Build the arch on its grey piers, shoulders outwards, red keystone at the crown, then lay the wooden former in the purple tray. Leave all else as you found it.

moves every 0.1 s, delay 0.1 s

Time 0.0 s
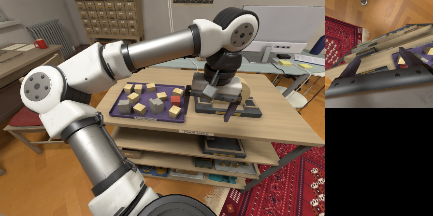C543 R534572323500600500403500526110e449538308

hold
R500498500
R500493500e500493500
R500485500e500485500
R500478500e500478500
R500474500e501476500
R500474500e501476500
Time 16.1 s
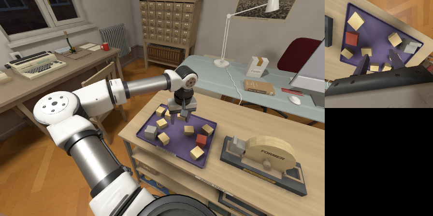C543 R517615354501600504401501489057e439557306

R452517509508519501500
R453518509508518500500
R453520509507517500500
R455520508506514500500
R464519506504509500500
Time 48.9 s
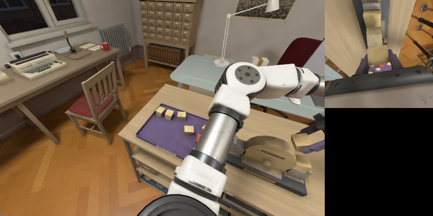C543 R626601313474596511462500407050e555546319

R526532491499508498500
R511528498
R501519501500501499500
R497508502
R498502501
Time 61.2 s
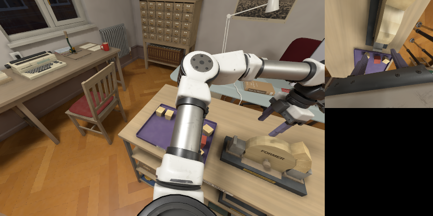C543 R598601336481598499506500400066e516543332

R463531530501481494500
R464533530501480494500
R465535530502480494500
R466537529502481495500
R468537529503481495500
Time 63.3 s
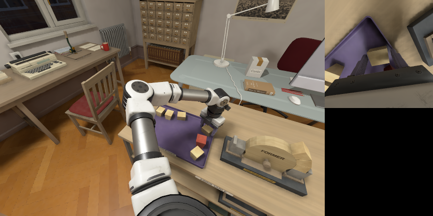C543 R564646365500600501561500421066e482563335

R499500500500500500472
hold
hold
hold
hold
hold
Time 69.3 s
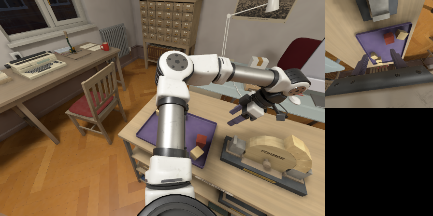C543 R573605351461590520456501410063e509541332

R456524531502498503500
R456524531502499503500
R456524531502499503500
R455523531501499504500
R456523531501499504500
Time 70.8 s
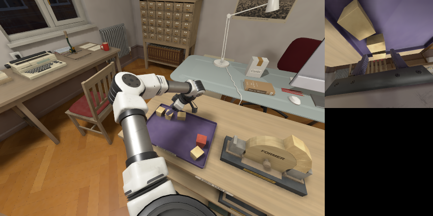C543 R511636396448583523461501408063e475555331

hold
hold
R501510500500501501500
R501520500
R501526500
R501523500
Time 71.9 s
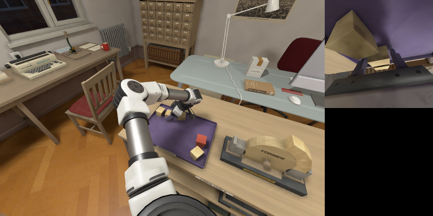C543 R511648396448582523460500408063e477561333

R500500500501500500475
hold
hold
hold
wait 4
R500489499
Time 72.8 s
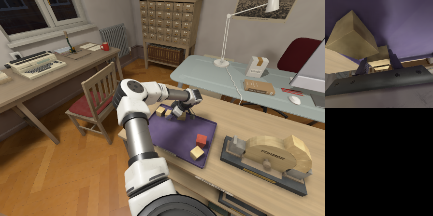C543 R511648396448582524460501408050e477561333

R502476498499500499500
R511464492498500495500
R521460484496501491500
R529466477494501486500
R533475474492501483500
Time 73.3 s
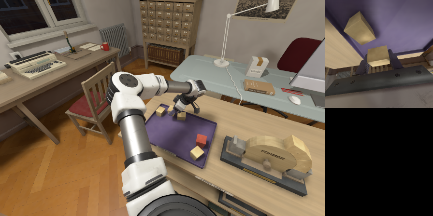C543 R517634392455587521459501409050e474554331

R537483471491501481500
R539485470490501481500
R539487469490501481500
R540488469491501481500
R541489469491501481500
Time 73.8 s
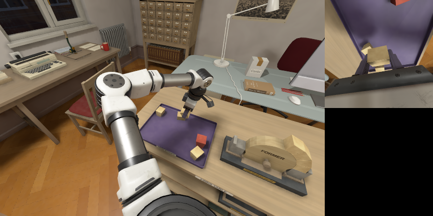C543 R537625376489599506458501409050e467553327

R541489468490501481500
R541490469490501481500
R541491469491501481500
R541491468491501481500
R541491468490501481500
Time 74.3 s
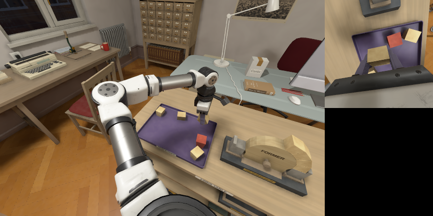C543 R558620360521597490456501410050e464562327

R541492468490501481500
R541494469490502481500
R541495469490502482500
R541495469490501482500
R541497468491501482500
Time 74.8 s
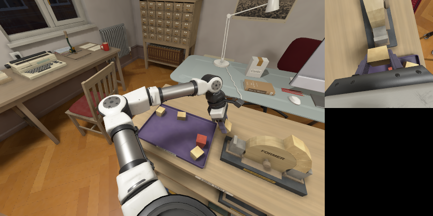C543 R578617344550583473454499411050e465576330

R539500469492501484500
R531504476494501489500
R522508484497500495500
R511506492
hold
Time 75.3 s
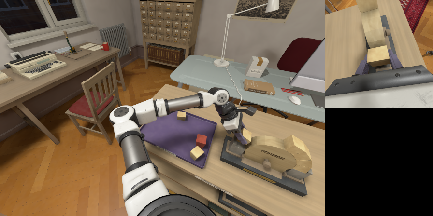C543 R592619334562571467453499412050e469586331

hold
R499500501
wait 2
R501503499500500499500
R503507499
R503509499
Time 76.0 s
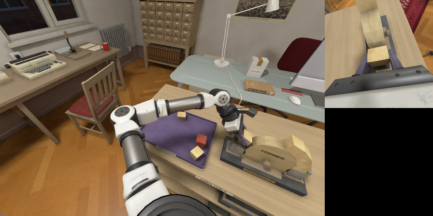C543 R592619333562571467453500412050e469587331

R502509500500499500500
R501509500
R500510500
R499509500
R499507501
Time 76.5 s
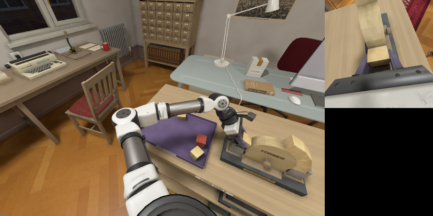C543 R593625333563571467454500411050e469590331

R499505501
R499504500
hold
R500500500
hold
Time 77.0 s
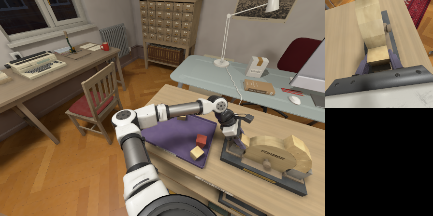C543 R593627333563571467454500411050e469591331

hold
R500500500500500500513
hold
hold
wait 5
R497490501
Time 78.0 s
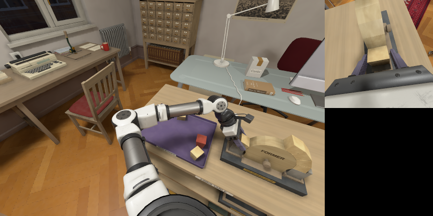C543 R593627333563571467454500411063e469591331

R493480504
R483471512502500503500
R473470521504501507500
R463478530506501512500
R458490534508501515503
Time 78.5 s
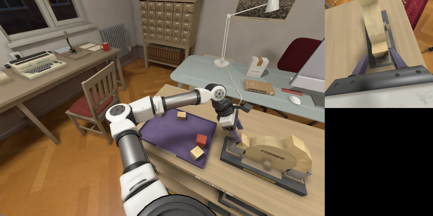C543 R583615341556578470453500412063e465580330

R456500536509501517500
R455505537510501518500
R455508537510501518500
R454509537510501518500
R454511536510501518500
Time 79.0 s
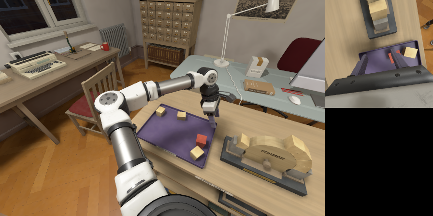C543 R560617359529594484452500413066e463567328

R454512535510501518500
R454513535510501518500
R454513535510501517500
R454513534511501517500
R454514533511501517500
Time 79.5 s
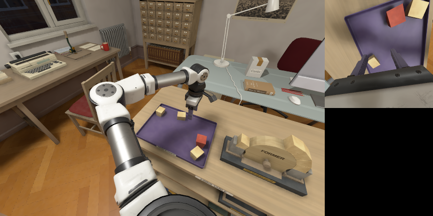C543 R537623377499600501450500413066e463559326

R454514533510501518500
R453514533510501518500
R453513533511501517500
R453513532511501516500
R454514531510501515500
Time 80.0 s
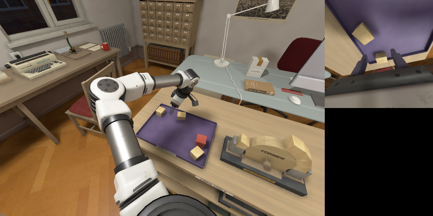C543 R513630394470594519449501414066e464555326

R456514529509501514500
R466514523506500509500
R478512515503500504500
R490508508
R496503503
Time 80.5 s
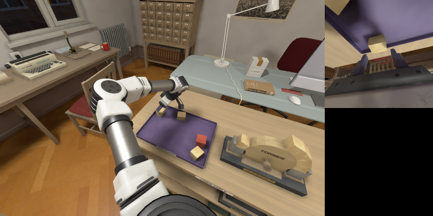C543 R498636404458587527448501415066e463557326

hold
hold
R500510499
R500520498500499501500
R500526498
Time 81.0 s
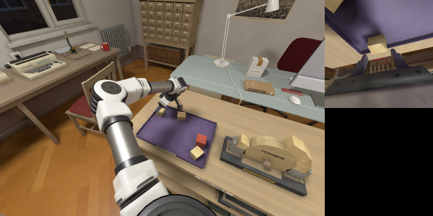C543 R498639404458587527448501415066e463558326

R501524500500500500500
R500518500
R500511500
R500505500
hold
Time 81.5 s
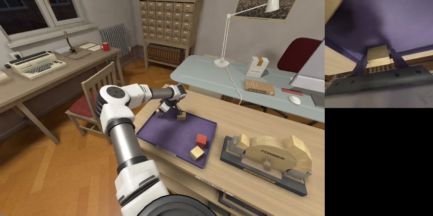C543 R498648403458587526448501414066e464563328

hold
R500500500500500500472
hold
hold
hold
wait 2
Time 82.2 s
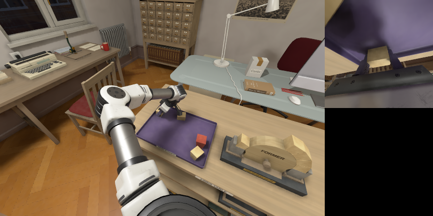C543 R498648403458587526448501414050e464564328

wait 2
R501488499
R504476497
R515466489498500498500
R528465479496500494500
R539470471494499491500
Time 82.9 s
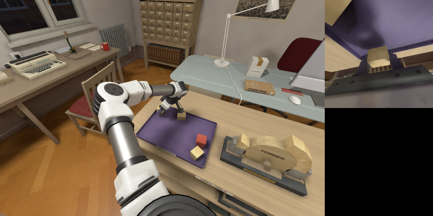C543 R502639400460588525448501414050e464557326

R545476468493499488500
R548479466492499486500
R549480465491499485500
R548481464491499486500
R549481464491499486500e502505503
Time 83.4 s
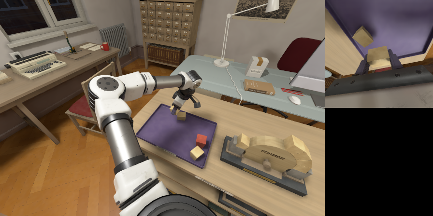C543 R522628386477596515449501414050e464554325

R549481464491499486500
R549481464491499485500
R549481464491499485500
R549481464491499485500
R550482464492499486500
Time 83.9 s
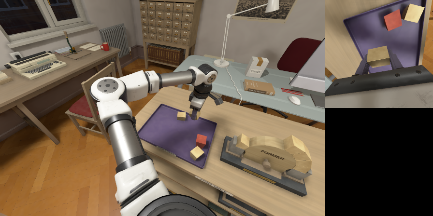C543 R549618366504600498451500413050e466557328

R550483464492499485500
R550485463492499485500
R549488463491499485500
R550491463491499486500
R550494463492499486500
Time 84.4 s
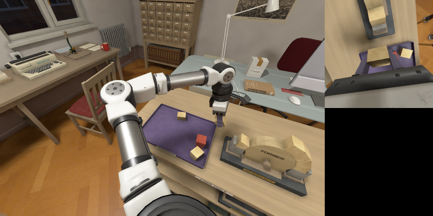C543 R573610348528595484452500412050e472563332

R548500465494499487500
R542506469495499490500
R530511479497500494500
R517513489
R506509497
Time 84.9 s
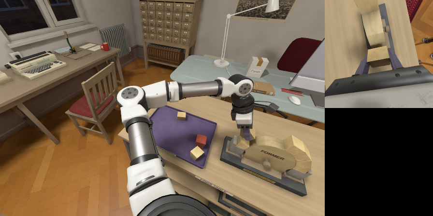C543 R593612333543587477453500412050e479569335

R501504499
hold
hold
hold
R501504500
R503508499500500499500
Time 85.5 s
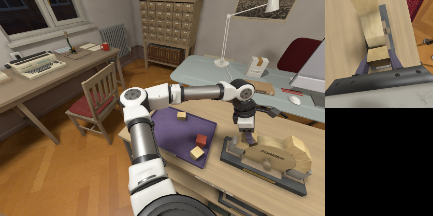C543 R595614332544587477453500412050e480570335

R503510499
R502509499
R501506499
R501504499500500500513
hold
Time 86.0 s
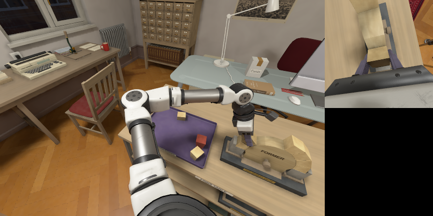C543 R596618332545586477453500412050e480573336

hold
hold
hold
hold
R498493501
R497483502
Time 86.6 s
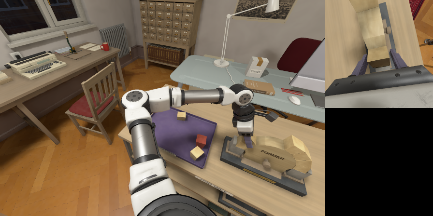C543 R596618332545586477453500412063e480573336

R493469503501500502500
R489462503502502504500
R482467502504504508500
R475481501506507511496
R470501499508508513500
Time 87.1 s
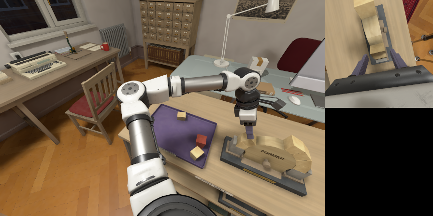C543 R588604333535592480449500414063e479561334

R468517497509509514500
R467525496510508515500
R467526496510508514500
R467525497511509513500
R466524498511509513500
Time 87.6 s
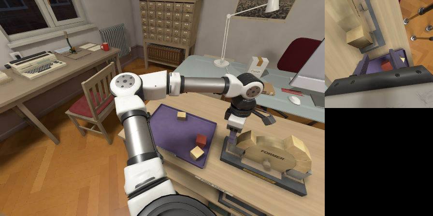C543 R572614332510599493436501423059e476555331

R466522499511508513500
R465521499511508513500
R465520499512509513500
R465520500513509512500e494496496
R466521500513508511500e492505498
